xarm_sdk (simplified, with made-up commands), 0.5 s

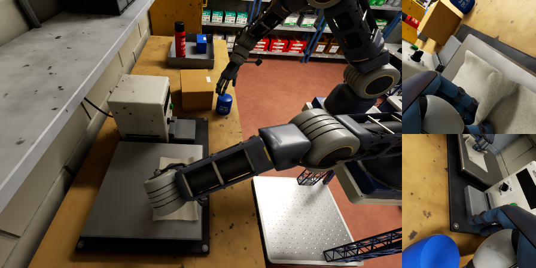R 660 -264 137, 0 0 -100, 64 77 0, 81, tips 13 -10 103, 18 88 105, 4 89 105, -10 90 102. L 846 179 72, 5 -2 -100, 2 100 -2, 8, tips 12 -17 104, 17 -39 104, 3 -37 105, -11 -39 102. Camera 794 441 618, -3 -66 -75, -100 -2 5
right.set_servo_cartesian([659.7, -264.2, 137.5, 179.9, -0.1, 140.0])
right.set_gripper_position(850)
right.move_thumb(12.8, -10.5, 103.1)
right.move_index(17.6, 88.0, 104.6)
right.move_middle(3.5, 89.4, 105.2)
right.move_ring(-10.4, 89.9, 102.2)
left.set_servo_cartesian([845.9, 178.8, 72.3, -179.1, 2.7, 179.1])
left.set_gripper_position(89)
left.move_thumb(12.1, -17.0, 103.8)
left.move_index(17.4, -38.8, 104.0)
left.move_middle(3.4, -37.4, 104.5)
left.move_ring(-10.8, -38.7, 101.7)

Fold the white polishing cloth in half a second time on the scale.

right.set_servo_cartesian([659.8, -264.1, 137.5, 179.9, -0.1, 140.0])
right.move_thumb(12.9, -10.2, 102.8)
right.move_index(17.6, 89.6, 104.7)
right.move_middle(3.6, 89.5, 105.2)
right.move_ring(-10.7, 90.2, 102.5)
left.set_servo_cartesian([845.1, 179.1, 67.6, -178.9, 2.5, 179.0])
left.set_gripper_position(0)
left.move_thumb(18.0, -63.8, 82.2)
left.move_index(14.1, -15.9, 89.7)
left.move_middle(4.9, -25.4, 97.8)
left.move_ring(-10.7, -39.3, 101.7)
